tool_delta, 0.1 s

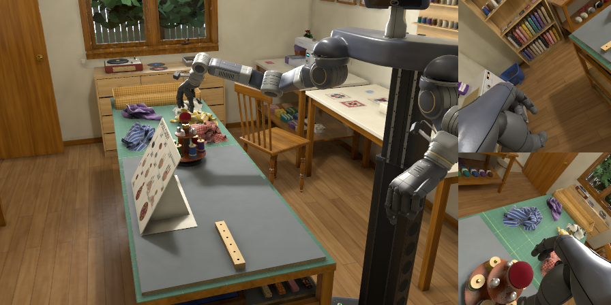R -195 572 1843, -1 100 -1, -58 0 81, 71, tips 15 4 124, 24 90 126, 6 90 125, -10 41 64, -22 39 58. L 380 525 850, 0 100 0, 94 0 35, 19, tips 15 -23 124, 15 -70 125, 7 -43 74, -10 -40 66, -21 -39 59. Base. Camera 841, -1 39 92, 100 2 0

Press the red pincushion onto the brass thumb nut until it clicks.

R493479490500500500499t500501500i500500500m500499500r500500502l501500502 L500500500500500500501t500500500i500500500m500500500r500500500l500500500 B500500500
